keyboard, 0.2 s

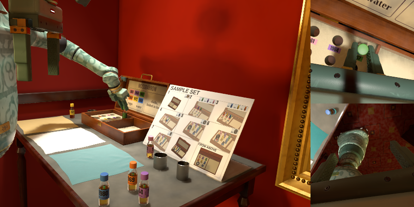R -209 41 466, 0 100 0, 1 0 -100, 110. L -154 295 1344, 32 86 39, 77 1 -64, 20. Base. Camera 1200, 1 19 98, 100 -5 0

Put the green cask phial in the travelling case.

L> f5 w1 x8
